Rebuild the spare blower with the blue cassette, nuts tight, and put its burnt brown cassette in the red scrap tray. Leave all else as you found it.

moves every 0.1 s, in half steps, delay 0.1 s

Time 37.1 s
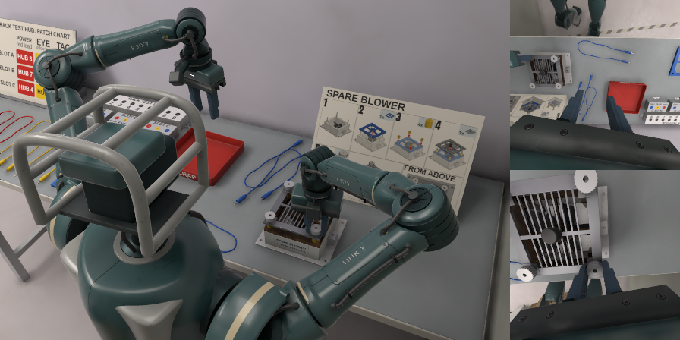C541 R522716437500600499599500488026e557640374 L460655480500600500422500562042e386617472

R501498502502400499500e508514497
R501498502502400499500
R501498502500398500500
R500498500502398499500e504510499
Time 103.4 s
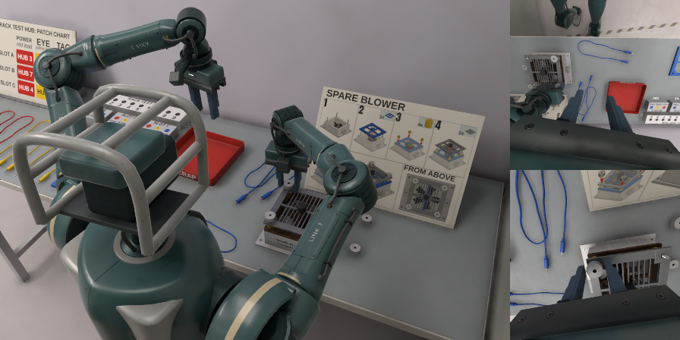C541 R508716478500600500583500444036e533651408 L460655480500600500422500562042e386617473

R500500500498602501500
R500500500500600500500
R500500500500600500500
R500500500498602501500e490482500
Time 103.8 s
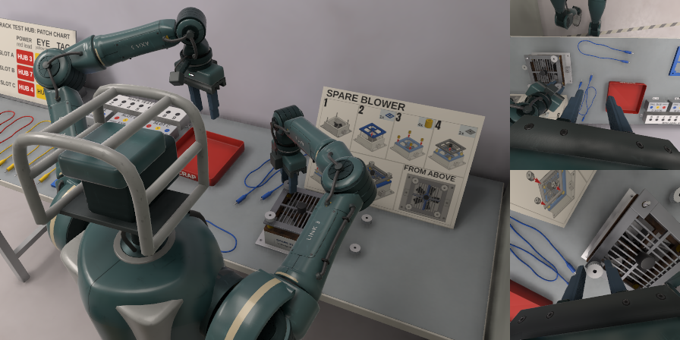C541 R508716478500600500520500402036e532648407 L460655480500600500422500562042e386617473

R500500500498602501500
R500500500498602501500
R500500500500600500500
R500500500500594500485
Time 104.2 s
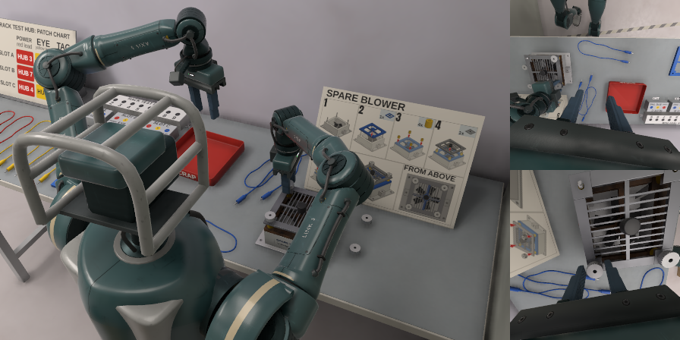C541 R508716478500600500445500416036e529645408 L460655480500600500422500562042e386617472

R500500500498562501500
R500498500498526501500
R500500500500506500500
hold
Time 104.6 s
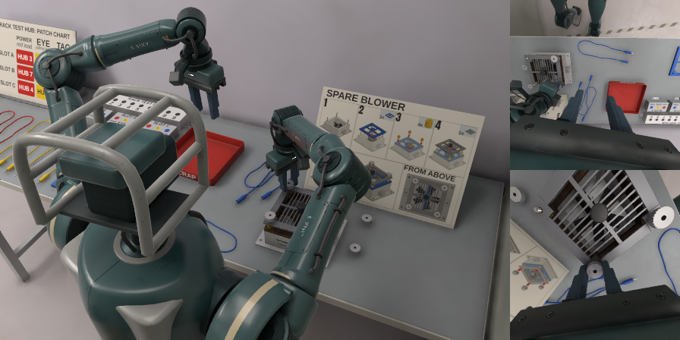C541 R508716478500600500418500443026e528644408 L460655480500600500422500562042e386617472

R500500500500500500492
hold
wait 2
R500500500500456500500
R500500500502414499500
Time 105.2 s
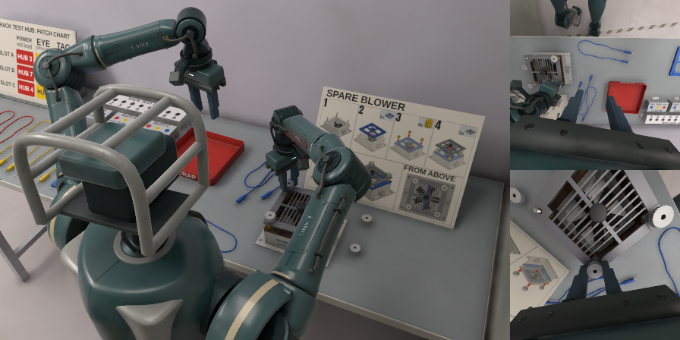C541 R508716478500600500426500432026e529645408 L460655480500600500422500562042e386617472

R500500500502400499500
R500500500502398499500
R500500500502398499500
R500498500502398499500
